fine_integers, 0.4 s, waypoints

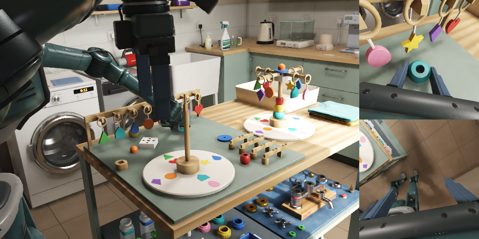R 339 -271 1237, 0 0 -100, 0 -100 0, 110. L 581 479 887, 33 73 -60, 91 -42 -1, 46. Base. Camera 252 -735 1372, 25 91 -34, 96 -28 -5
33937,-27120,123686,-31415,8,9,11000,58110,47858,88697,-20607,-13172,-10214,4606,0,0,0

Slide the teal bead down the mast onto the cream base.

33928,-27102,123694,-31414,8,2,11000,58022,46732,95250,-21399,-12912,-10058,3610,-12,11,1
